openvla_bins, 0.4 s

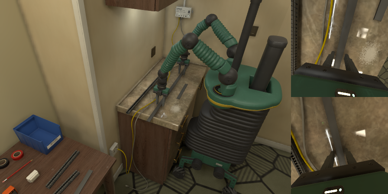R 352 -235 1908, -2 81 59, 90 27 -34, 39. L 113 50 1502, -2 81 58, 90 27 -34, 39. Base. Camera 999, 1 -80 -60

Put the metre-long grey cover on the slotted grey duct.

128 128 128 128 128 128 0 128 129 128 128 128 128 7 128 128 128
